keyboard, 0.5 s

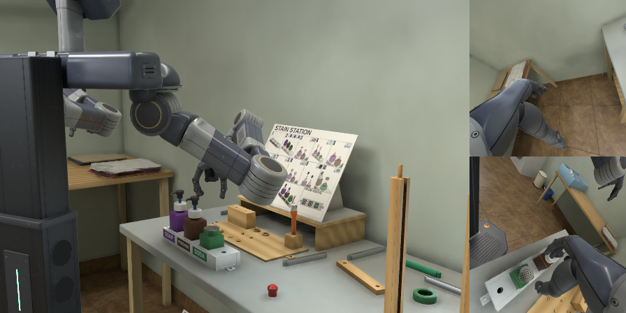R -71 360 1476, 0 100 2, -90 0 43, 58, tips 15 10 124, 23 83 126, 6 83 126, -10 40 66, -22 39 60. L -577 235 1944, 0 100 0, -45 0 -89, 96, tips 15 12 123, 21 -106 124, 4 -106 125, -13 -107 122, -28 -104 102. Base. Camera 564, 0 17 99, 100 0 0

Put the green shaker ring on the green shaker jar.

R> a1 L> a1 B -36 -61 0.3
